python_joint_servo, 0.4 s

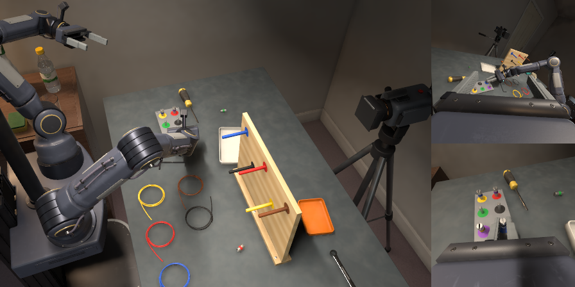R joints -9 50 10 96 61 28 60, 518 104 41, 17 82 -54, 98 -21 0, 13. L joints 16 -24 -38 113 55 90 94, 285 335 328, 70 -70 -12, -62 -69 39, 110. Torso joints 465. Base. Camera 249 -909 1123, 25 62 -75, 93 -36 2
right.servo_j([-0.150, 0.866, 0.172, 1.674, 1.070, 0.492, 1.045])
right.gripper.move(0.013)
left.servo_j([0.272, -0.418, -0.667, 1.978, 0.953, 1.571, 1.636])
left.gripper.move(0.110)
torso.move(0.465)
base.move(0.000, 0.000, 0.000)

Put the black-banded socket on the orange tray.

right.servo_j([-0.183, 0.825, 0.146, 1.671, 1.043, 0.519, 1.111])
right.gripper.move(0.000)
